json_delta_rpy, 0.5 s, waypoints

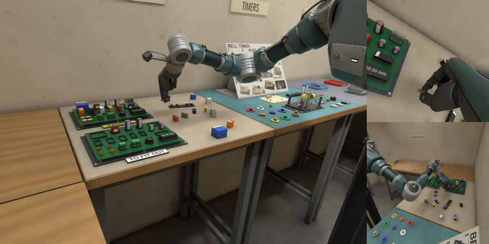R 564 -280 920, 1 0 -100, 46 -89 1, 0, tips 15 37 125, 17 54 126, 6 44 64, -10 41 58, -22 41 52. Base. Camera 398 572 1178, 9 -92 -38, -99 -12 5

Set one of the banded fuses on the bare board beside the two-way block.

{"arm": {"position": {"x": 33.7, "y": 149.1, "z": -0.3}, "rotation": {"roll": 0.0, "pitch": 0.2, "yaw": 3.8}, "thumb": {"thumb_x": 1.0, "thumb_y": 8.2, "thumb_z": -2.3}, "index": {"index_x": 0.7, "index_y": -8.2, "index_z": -2.9}, "middle": {"middle_x": 0.0, "middle_y": 0.5, "middle_z": -0.2}, "ring": {"ring_x": -0.6, "ring_y": 0.4, "ring_z": -0.5}, "little": {"little_x": 0.3, "little_y": -0.1, "little_z": 0.4}}, "base": {"forward": -0.1, "left": -0.1, "turn_left": 0.0}}
